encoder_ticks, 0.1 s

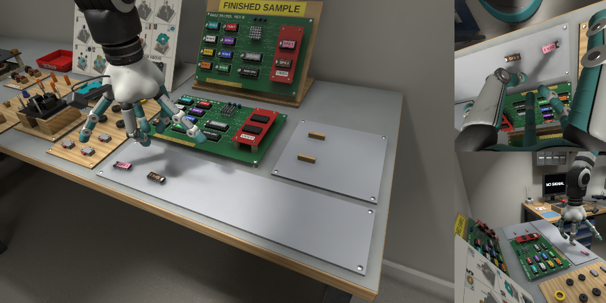R joints -28 35 120 -1 24 -12, 451 206 78, 1 0 -100, 76 65 0, 29, tips 0 -22 146, 112 -36 129, 13 18 147, -13 18 147, -112 -36 130. Torso joints 807. Camera 269 -257 406, 48 60 -64, 74 -67 -7
1731,2452,3415,2038,2321,1910,29,0,-22,146,112,-36,129,13,18,147,-13,18,147,-112,-36,130,807

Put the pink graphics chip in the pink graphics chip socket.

1678,2436,3456,2050,2299,2071,24,0,-21,146,113,-36,129,12,17,147,-12,17,147,-112,-36,129,807
